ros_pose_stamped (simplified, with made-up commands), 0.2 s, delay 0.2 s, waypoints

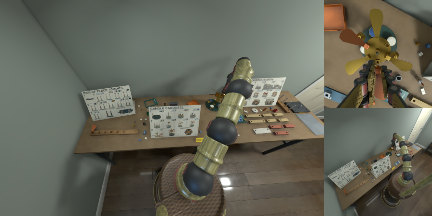R 518 -658 237, -1 1 -100, 18 -98 -1, 11. Base. Camera 47 154 938, 57 -22 -79, -36 -93 0
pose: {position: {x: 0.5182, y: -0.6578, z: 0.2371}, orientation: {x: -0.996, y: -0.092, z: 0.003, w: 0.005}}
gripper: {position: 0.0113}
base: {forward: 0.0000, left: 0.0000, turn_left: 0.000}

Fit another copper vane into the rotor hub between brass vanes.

pose: {position: {x: 0.5181, y: -0.6601, z: 0.2274}, orientation: {x: -0.997, y: -0.081, z: 0.000, w: 0.002}}
gripper: {position: 0.0083}
base: {forward: 0.0001, left: 0.0003, turn_left: 0.000}
